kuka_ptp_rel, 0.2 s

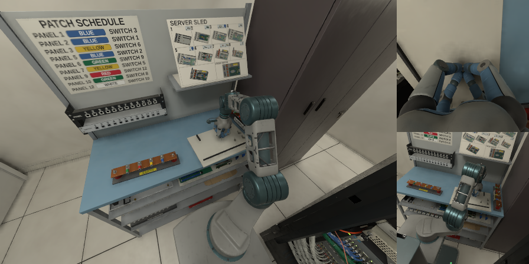R joints 68 -57 33 89 0 58 42, 550 -233 27, 0 0 -100, 61 -79 0, 8, tips 0 -13 157, 13 0 157, 0 14 157, -13 0 158. Torso joints 549. Base. Camera 16 134 674, 67 -25 -70, -35 -94 0

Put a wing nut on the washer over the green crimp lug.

GRIP(0.0)
